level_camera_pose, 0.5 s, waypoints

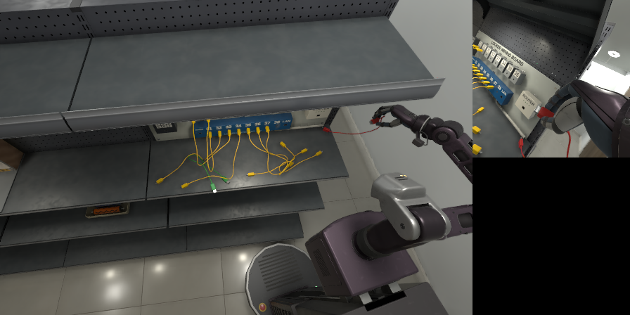R 516 681 551, -45 82 34, -41 -53 74, 13, tips 13 26 104, 18 52 105, 4 52 106, -11 46 102, -23 48 92. Base. Camera 2001, -1 87 50, 100 1 0
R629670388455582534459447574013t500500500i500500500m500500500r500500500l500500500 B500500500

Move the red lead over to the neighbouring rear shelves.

R636660389457574552478436573000t500512497i500493498m500494498l500501500
